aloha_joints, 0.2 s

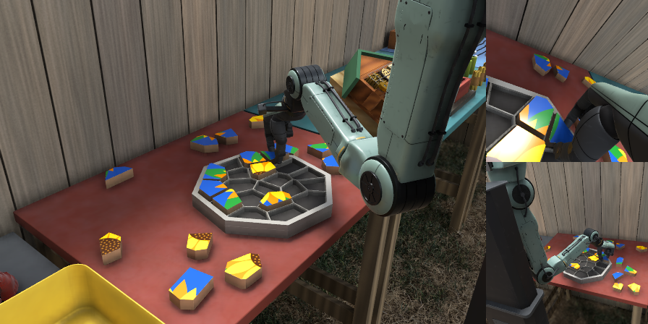R joints 32 -2 110 -3 -71 5, 498 -248 56, 0 0 -100, 80 -59 0, 18, tips 20 29 149, 20 78 150, 8 54 76, -14 52 67. Torso joints 756. Base. Camera -101 667 606, 54 -70 -47, -79 -61 0
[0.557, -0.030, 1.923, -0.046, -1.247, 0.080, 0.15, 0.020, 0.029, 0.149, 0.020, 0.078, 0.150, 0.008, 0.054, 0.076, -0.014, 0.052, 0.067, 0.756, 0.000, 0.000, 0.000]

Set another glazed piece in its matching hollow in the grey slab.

[0.558, -0.031, 1.922, -0.046, -1.245, 0.080, 0.02, 0.021, 0.038, 0.147, 0.021, 0.069, 0.148, 0.008, 0.053, 0.077, -0.014, 0.052, 0.067, 0.757, 0.000, 0.000, 0.000]
